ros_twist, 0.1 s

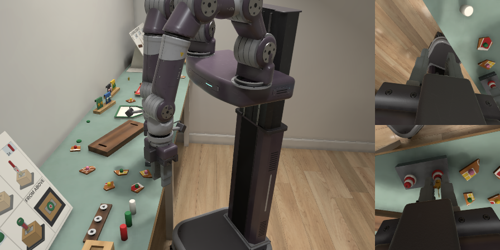R 349 33 71, 0 0 -100, 49 87 0, 16. L 412 284 123, 1 0 -100, 28 -96 0, 32. Base. Camera 655 983 678, -37 -81 -46, -91 42 1

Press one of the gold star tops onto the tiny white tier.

right_twist: {linear: {x: 0.001, y: 0.000, z: 0.009}, angular: {x: 0.00, y: -0.03, z: 0.00}}
right_gripper: {position: 0.029}
left_twist: {linear: {x: 0.004, y: 0.000, z: -0.002}, angular: {x: 0.00, y: 0.00, z: 0.00}}
left_gripper: {position: 0.032}
cmd_vel: {linear: {x: 0.000, y: 0.000}, angular: {z: 0.00}}
